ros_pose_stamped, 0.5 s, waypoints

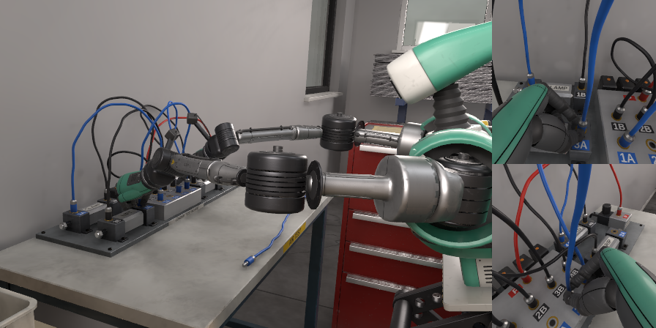R 774 -58 95, 60 23 -77, 35 -94 -1, 0, tips 16 38 125, 17 54 126, 6 44 68, -10 41 61, -22 40 55. L 793 114 73, 26 -59 -77, -93 -35 -4, 0, tips 15 -36 125, 16 -57 127, 7 -44 70, -10 -41 62, -21 -40 56. Base. Camera 133 986 413, 38 -90 -21, -92 -40 5
right_pose: {position: {x: 0.7745, y: -0.0576, z: 0.0946}, orientation: {x: -0.926, y: -0.165, z: -0.334, w: 0.067}}
right_gripper: {position: 0.0000}
right_thumb: {thumb_x: 0.0157, thumb_y: 0.0378, thumb_z: 0.1247}
right_index: {index_x: 0.0166, index_y: 0.0536, index_z: 0.1262}
right_middle: {middle_x: 0.0064, middle_y: 0.0438, middle_z: 0.0685}
right_ring: {ring_x: -0.0099, ring_y: 0.0414, ring_z: 0.0608}
right_little: {little_x: -0.0216, little_y: 0.0402, little_z: 0.0553}
left_pose: {position: {x: 0.7925, y: 0.1139, z: 0.0726}, orientation: {x: 0.769, y: -0.540, z: 0.293, w: 0.178}}
left_gripper: {position: 0.0000}
left_thumb: {thumb_x: 0.0148, thumb_y: -0.0364, thumb_z: 0.1248}
left_index: {index_x: 0.0157, index_y: -0.0573, index_z: 0.1268}
left_middle: {middle_x: 0.0066, middle_y: -0.0441, middle_z: 0.0696}
left_ring: {ring_x: -0.0098, ring_y: -0.0412, ring_z: 0.0620}
left_little: {little_x: -0.0210, little_y: -0.0400, little_z: 0.0562}
base: {forward: 0.0000, left: 0.0000, turn_left: 0.000}

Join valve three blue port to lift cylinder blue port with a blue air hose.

right_pose: {position: {x: 0.7750, y: -0.0564, z: 0.1012}, orientation: {x: -0.929, y: -0.166, z: -0.323, w: 0.069}}
right_thumb: {thumb_x: 0.0153, thumb_y: 0.0490, thumb_z: 0.1217}
right_index: {index_x: 0.0182, index_y: 0.0410, index_z: 0.1223}
right_middle: {middle_x: 0.0064, middle_y: 0.0438, middle_z: 0.0701}
right_ring: {ring_x: -0.0099, ring_y: 0.0406, ring_z: 0.0619}
right_little: {little_x: -0.0214, little_y: 0.0402, little_z: 0.0557}
left_pose: {position: {x: 0.7948, y: 0.1094, z: 0.0969}, orientation: {x: 0.768, y: -0.539, z: 0.292, w: 0.184}}
left_gripper: {position: 0.0008}
left_thumb: {thumb_x: 0.0161, thumb_y: -0.0536, thumb_z: 0.1194}
left_index: {index_x: 0.0188, index_y: -0.0359, index_z: 0.1201}
left_middle: {middle_x: 0.0066, middle_y: -0.0441, middle_z: 0.0698}
left_ring: {ring_x: -0.0100, ring_y: -0.0405, ring_z: 0.0619}
left_little: {little_x: -0.0210, little_y: -0.0400, little_z: 0.0552}
base: {forward: -0.0003, left: 0.0003, turn_left: -0.001}
